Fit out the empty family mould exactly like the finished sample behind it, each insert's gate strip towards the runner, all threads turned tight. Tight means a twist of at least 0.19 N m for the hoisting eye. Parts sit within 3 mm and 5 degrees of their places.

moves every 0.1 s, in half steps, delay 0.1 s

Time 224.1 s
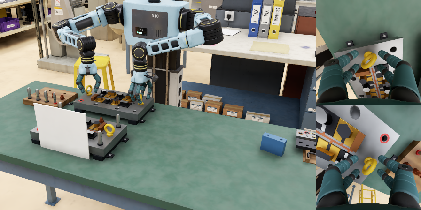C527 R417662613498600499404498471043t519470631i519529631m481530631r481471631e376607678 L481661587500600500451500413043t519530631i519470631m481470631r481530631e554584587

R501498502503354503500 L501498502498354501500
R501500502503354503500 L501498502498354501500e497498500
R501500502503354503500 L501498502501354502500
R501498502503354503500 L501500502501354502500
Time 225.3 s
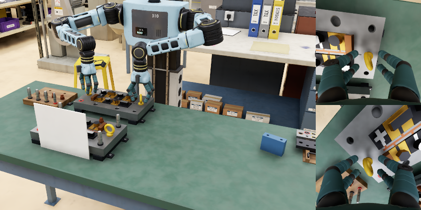C527 R417662613499600498551499414043t519470631i519529631m481530631r481471631e375603678 L481661587500600500596500472043t519530631i519470631m481470631r481530631e554585587

hold
Rt500512500i500489500m500488500r500511500 Lt500488500i500512500m500512500r500488500
Lm500513500
Rt500512500i500489500m500488500r500511500 Lt500488500i500512500m500513500r500488500
Rt500511500i500489500m500488500r500511500 Lt500489500i500512500m500512500r500488500
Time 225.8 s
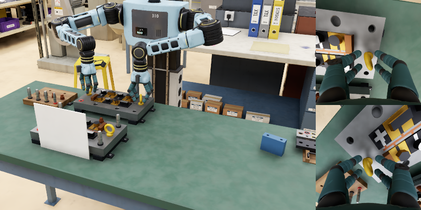C527 R417662613499600498551499414025t519480631i519521631m481521631r481479631e375603678 L481661587500600500596500472024t519519631i519479631m481479632r481521631e554585586

Rt500501500i500491500m500498500r500509500 Lt500495500i500505500m500506500r500495500
Rt500508497i500489496m500487495r500511496 Lt500495500i500499500m500506500r500500499
Rt500516491i500479488m500475486r500521488 L501500502t500496497i500508496m500508496r500491496
Rt500523487i500472481m500466478r500528481 Lt500490495i500518492m500516492r500481492
